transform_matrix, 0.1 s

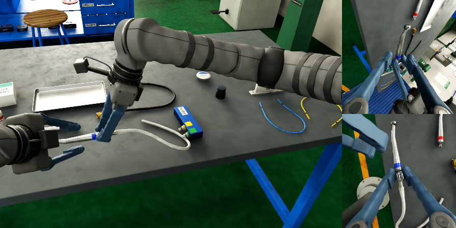R 630 -41 103, 23 29 -93, 79 -62 0, 16. L 642 35 131, 23 -75 -62, 57 -42 71, 34. Camera 206 290 588, 44 -64 -63, -80 -60 4
right matrix: 0.574 0.786 0.230 0.630 0.729 -0.619 0.292 -0.041 0.372 0.000 -0.928 0.103; gripper: 0.016
left matrix: 0.786 0.575 0.227 0.642 0.519 -0.415 -0.747 0.035 -0.335 0.705 -0.625 0.131; gripper: 0.034

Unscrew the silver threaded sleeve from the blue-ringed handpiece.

right gripper: 0.000
left matrix: 0.778 0.591 0.212 0.643 0.526 -0.430 -0.734 0.031 -0.343 0.683 -0.645 0.129
